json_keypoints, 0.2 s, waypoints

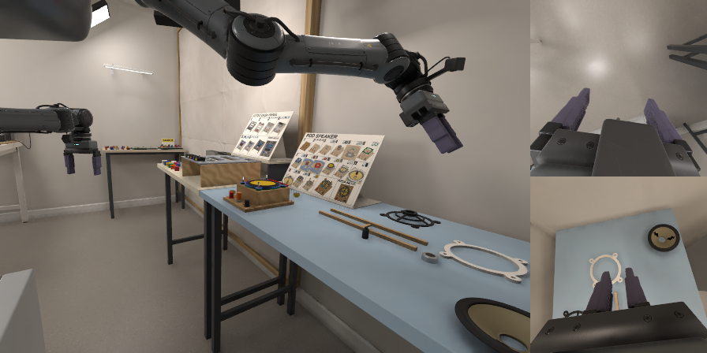R -3 -921 1046, -47 -36 -81, -59 81 -2, 24. L 428 180 874, 0 0 -100, 0 -100 0, 94. Camera -510 -545 1055, 98 0 -18, 1 -100 4
{"right": {"points": [52.8, -877.8, 1142.7, 10.0, -939.4, 1046.5, -16.4, -903.6, 1045.6]}, "left": {"points": [427.9, 179.6, 994.2, 427.8, 122.5, 874.3, 427.8, 236.5, 874.2]}}

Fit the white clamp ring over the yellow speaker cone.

{"right": {"points": [25.7, -906.1, 1149.3, -20.0, -971.3, 1056.9, -47.4, -936.2, 1056.4]}, "left": {"points": [428.6, 179.5, 994.0, 428.6, 122.5, 874.1, 428.6, 236.5, 874.0]}}
